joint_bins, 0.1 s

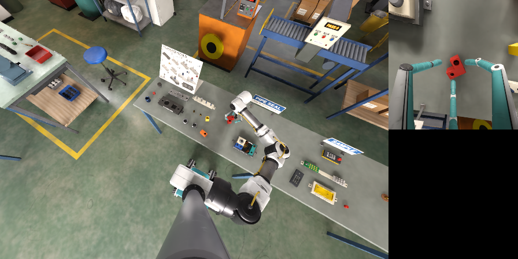R joints 72 22 -78 91 72 -95 -2, 612 -35 71, 1 -1 -100, 37 93 0, 68, tips 0 -40 200, 35 20 200, -35 20 199. Torso joints 426. Base. Camera 34 20 1065, 32 17 -93, 46 -89 0

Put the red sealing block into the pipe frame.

128 127 127 127 127 128 123 100 128 128 128 128 128 128 128 128 128 128 128 128 128
